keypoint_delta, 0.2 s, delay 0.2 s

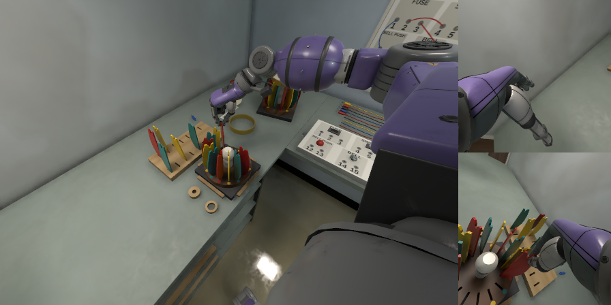R -26 381 459, -9 100 0, -99 -9 -4, 0, tips 15 40 124, 17 53 125, 7 45 62, -10 43 55. L -462 148 45, 0 100 0, 65 0 -76, 96, tips 15 12 123, 21 -106 124, 4 -106 125, -13 -107 122. Base. Head -41 49. Camera 560, 0 76 65, 100 0 0

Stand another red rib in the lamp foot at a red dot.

R507517499494499500494498500t506522490i504477489m500500500r500500500 L500500500 B500500500
